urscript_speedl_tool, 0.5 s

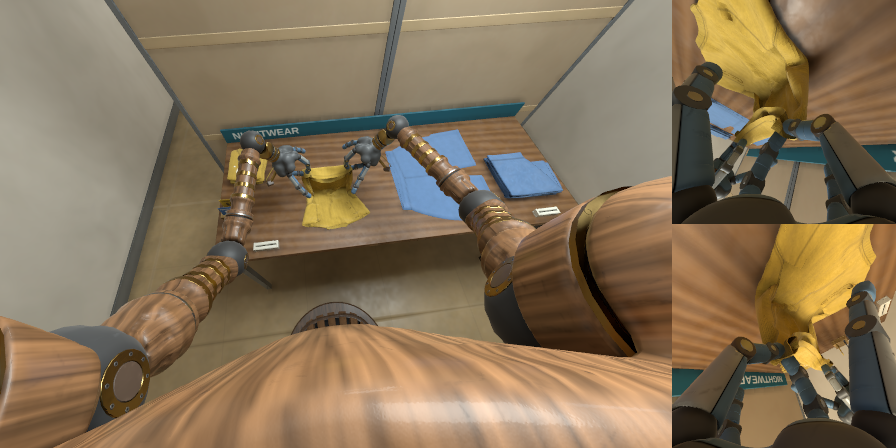R 60 807 696, -58 81 3, -80 -57 -21, 0, tips 0 -12 176, 123 0 175, 0 8 173, -115 0 177. L -139 805 666, 55 81 21, -82 57 -4, 0, tips 0 11 176, 115 0 177, -1 -8 174, -116 0 177. Base. Camera 970, 0 89 45, 100 0 0

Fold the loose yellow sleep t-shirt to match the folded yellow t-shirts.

speedl(in_tool([0.067, 0.024, 0.005, 0.00, 0.01, 0.00]), a=5) # right
rq_move(255) # right
set_thumb([0.000, 0.000, 0.000]) # right
set_index([0.000, 0.000, 0.000]) # right
set_middle([0.000, 0.000, 0.000]) # right
set_ring([0.000, 0.000, 0.000]) # right
speedl(in_tool([0.067, 0.011, -0.020, 0.00, 0.00, 0.00]), a=5) # left
rq_move(255) # left
set_thumb([0.000, 0.000, 0.000]) # left
set_index([0.000, 0.000, 0.000]) # left
set_middle([0.000, 0.000, 0.000]) # left
set_ring([0.000, 0.000, 0.000]) # left
set_base([0.067, -0.018, -0.003])
